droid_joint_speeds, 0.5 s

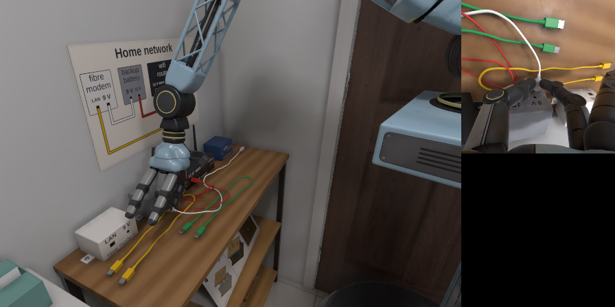R joints -21 52 14 102 7 24 -89, 598 415 49, -8 23 -97, -37 90 25, 5, tips 0 -16 175, 30 122 159, 0 12 177, -30 126 155. Torso joints 552. Camera 54 731 483, 63 -65 -43, -72 -69 -2

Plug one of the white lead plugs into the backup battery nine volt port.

[0.00, 0.03, -0.01, -0.08, -0.01, 0.04, 0.01, 1.00, 0.000, 0.000, 0.000, 0.000, 0.000, 0.000, 0.000, 0.000, 0.000, 0.000, 0.000, 0.000, 0.000]
